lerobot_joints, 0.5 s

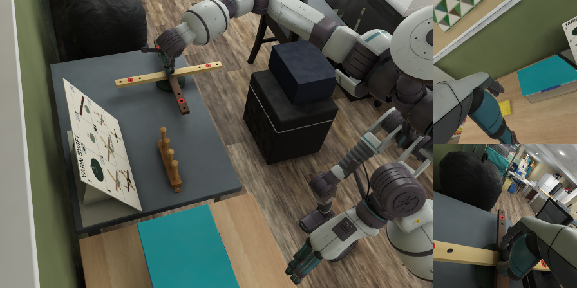R joints 150 81 -121 93 66 -111 132, 577 -747 80, -1 -1 -100, -58 -81 1, 35, tips 22 30 153, 34 85 155, 9 86 155. L joints 110 41 -37 105 57 -111 41, 765 235 345, 0 0 -100, -100 0 0, 119, tips 22 14 152, 30 -130 154, 6 -130 154. Torso joints 330. Base. Camera 1218 364 1210, -40 -47 -78, -82 57 8
{"right_j1.pos": 149.9, "right_j2.pos": 81.4, "right_j3.pos": -121.5, "right_j4.pos": 92.7, "right_j5.pos": 66.3, "right_j6.pos": -110.9, "right_j7.pos": 132.0, "right_grip.pos": 29, "right_thumb_x.pos": 21.7, "right_thumb_y.pos": 30.4, "right_thumb_z.pos": 152.8, "right_index_x.pos": 34.2, "right_index_y.pos": 84.7, "right_index_z.pos": 154.7, "right_middle_x.pos": 9.1, "right_middle_y.pos": 86.3, "right_middle_z.pos": 154.5, "left_j1.pos": 110.3, "left_j2.pos": 40.8, "left_j3.pos": -37.0, "left_j4.pos": 105.2, "left_j5.pos": 57.3, "left_j6.pos": -110.7, "left_j7.pos": 40.9, "left_grip.pos": 100, "left_thumb_x.pos": 21.5, "left_thumb_y.pos": 13.6, "left_thumb_z.pos": 151.9, "left_index_x.pos": 29.9, "left_index_y.pos": -129.6, "left_index_z.pos": 153.6, "left_middle_x.pos": 5.8, "left_middle_y.pos": -130.1, "left_middle_z.pos": 154.5, "t1.pos": 330.0, "forward.pos": 0.0, "left.pos": 0.0, "turn_left.pos": 0.0}

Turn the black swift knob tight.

{"right_j1.pos": 149.9, "right_j2.pos": 81.6, "right_j3.pos": -121.3, "right_j4.pos": 92.8, "right_j5.pos": 66.5, "right_j6.pos": -110.7, "right_j7.pos": 132.0, "right_grip.pos": 21, "right_thumb_x.pos": 21.7, "right_thumb_y.pos": 36.4, "right_thumb_z.pos": 152.8, "right_index_x.pos": 33.6, "right_index_y.pos": 78.9, "right_index_z.pos": 154.3, "right_middle_x.pos": 9.1, "right_middle_y.pos": 81.0, "right_middle_z.pos": 154.6, "left_j1.pos": 110.3, "left_j2.pos": 40.8, "left_j3.pos": -37.0, "left_j4.pos": 105.3, "left_j5.pos": 57.3, "left_j6.pos": -110.7, "left_j7.pos": 40.9, "left_grip.pos": 100, "left_thumb_x.pos": 21.5, "left_thumb_y.pos": 13.6, "left_thumb_z.pos": 151.9, "left_index_x.pos": 29.9, "left_index_y.pos": -129.6, "left_index_z.pos": 153.6, "left_middle_x.pos": 5.8, "left_middle_y.pos": -130.1, "left_middle_z.pos": 154.5, "t1.pos": 330.0, "forward.pos": 0.0, "left.pos": 0.0, "turn_left.pos": 0.0}
